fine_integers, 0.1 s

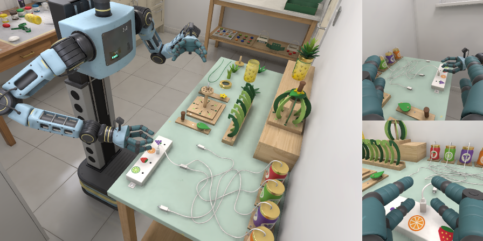R 420 -255 100, 90 41 -11, 41 -91 0, 24, tips 19 -20 131, 19 20 131, -19 20 131, -19 -20 131. L 407 95 299, 38 -92 -7, -92 -38 -6, 112, tips 19 66 131, 19 -66 131, -19 -66 131, -19 66 131. Base. Camera 783 -818 794, -29 69 -66, 89 44 7
42027,-25496,9969,-21028,-4553,-18824,2383,1856,-2011,13089,1857,1992,13135,-1857,1962,13104,-1857,-1968,13096,40742,9450,29928,15332,-10961,14865,11170,1857,6612,13103,1857,-6615,13100,-1857,-6615,13100,-1857,6616,13100,0,0,0

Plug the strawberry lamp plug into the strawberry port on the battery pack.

42522,-25592,11248,-21748,-4401,-18230,2960,1856,-2411,13089,1857,2392,13135,-1857,2361,13104,-1857,-2368,13096,40724,9471,29923,15325,-10964,14877,11170,1857,6612,13103,1857,-6616,13100,-1857,-6616,13100,-1857,6616,13100,-2,-7,-5
